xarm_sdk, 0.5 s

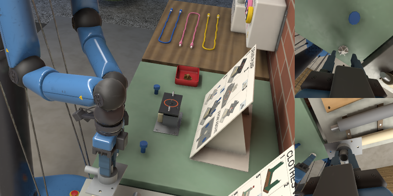R 423 -369 991, 1 1 -100, -1 -100 -1, 27. L 362 -155 886, 1 0 -100, 54 -84 0, 50. Base. Camera 685 -1127 1717, -19 82 -53, 96 27 8
right.set_servo_cartesian([423.3, -369.0, 990.9, -179.6, -0.3, -0.6])
right.set_gripper_position(244)
left.set_servo_cartesian([361.6, -155.2, 886.5, -180.0, -0.4, 32.6])
left.set_gripper_position(450)
base.move(0.0, 0.0, 0.0)

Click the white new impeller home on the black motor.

right.set_servo_cartesian([424.1, -365.3, 991.6, -180.0, 0.1, -0.6])
right.set_gripper_position(0)
left.set_servo_cartesian([362.7, -152.1, 886.5, -180.1, -0.2, 32.6])
base.move(0.3, 0.9, 0.0)
